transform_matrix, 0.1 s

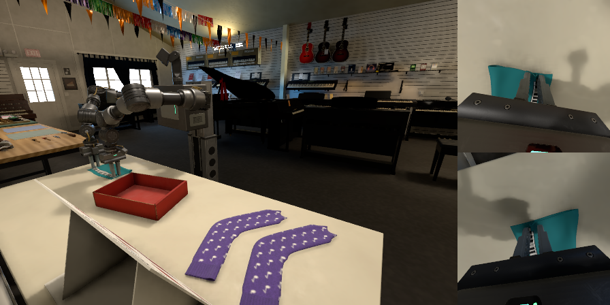R 569 -134 818, 0 1 -100, -98 -17 0, 16. L 528 90 818, 0 0 -100, 99 17 0, 16. Base. Camera 836 1248 1254, -67 -68 -30, -71 71 -2
right matrix: 0.173 -0.985 -0.004 0.569 -0.985 -0.173 0.006 -0.134 -0.007 0.003 -1.000 0.818; gripper: 0.016
left matrix: -0.172 0.985 0.002 0.528 0.985 0.172 0.001 0.090 0.000 0.002 -1.000 0.818; gripper: 0.016
base: 0.000 0.000 0.000

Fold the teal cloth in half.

right matrix: 0.182 -0.983 -0.004 0.570 -0.983 -0.182 0.006 -0.133 -0.007 0.003 -1.000 0.818; gripper: 0.034
left matrix: -0.173 0.985 0.003 0.529 0.985 0.173 0.001 0.090 0.001 0.003 -1.000 0.818; gripper: 0.034
